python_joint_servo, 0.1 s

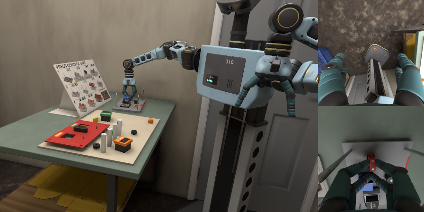R joints 72 115 -104 69 -69 70 -10, 134 -712 842, -3 7 -100, -75 65 7, 5, tips 19 -8 129, 19 13 130, -19 5 130, -19 -5 130. L joints 129 85 -96 133 -63 111 -9, 300 302 1091, 0 0 -100, 48 -88 0, 112, tips 19 66 131, 19 -66 131, -19 -66 131, -19 66 131. Torso joints 670. Base. Camera 896 601 1237, -59 -76 -28, -80 59 9
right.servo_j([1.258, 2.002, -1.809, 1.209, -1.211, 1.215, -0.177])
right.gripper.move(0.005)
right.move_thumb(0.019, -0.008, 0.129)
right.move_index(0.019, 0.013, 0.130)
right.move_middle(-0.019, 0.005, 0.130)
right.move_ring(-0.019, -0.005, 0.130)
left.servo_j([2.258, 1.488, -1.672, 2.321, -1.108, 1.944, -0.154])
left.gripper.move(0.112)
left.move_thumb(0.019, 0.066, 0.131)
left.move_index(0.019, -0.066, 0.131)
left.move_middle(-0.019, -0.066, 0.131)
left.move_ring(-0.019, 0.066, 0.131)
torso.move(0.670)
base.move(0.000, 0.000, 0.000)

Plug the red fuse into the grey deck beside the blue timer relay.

right.servo_j([1.284, 2.014, -1.801, 1.215, -1.226, 1.244, -0.174])
right.gripper.move(0.000)
right.move_thumb(0.019, 0.016, 0.115)
right.move_index(0.019, -0.025, 0.103)
right.move_middle(-0.019, -0.029, 0.102)
right.move_ring(-0.019, 0.029, 0.103)
left.servo_j([2.261, 1.483, -1.669, 2.316, -1.102, 1.948, -0.153])
torso.move(0.668)
